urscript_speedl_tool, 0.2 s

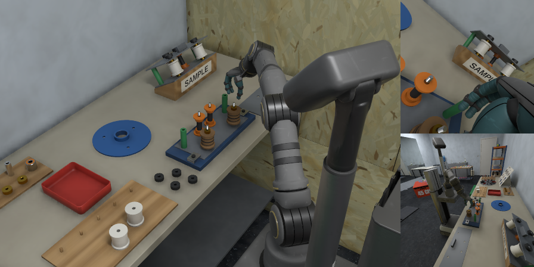R 96 867 1348, 0 100 0, -56 0 83, 31, tips 13 17 105, 20 61 105, 5 61 105. Base. Camera 1012, -1 61 79, 100 2 0

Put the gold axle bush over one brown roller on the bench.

speedl(in_tool([0.002, -0.001, 0.013, 0.00, 0.00, 0.00]), a=5)
rq_move(158)
set_thumb([0.000, 0.000, 0.000])
set_index([0.000, 0.000, 0.000])
set_middle([0.000, 0.000, 0.000])
set_base([0.000, 0.000, 0.00])
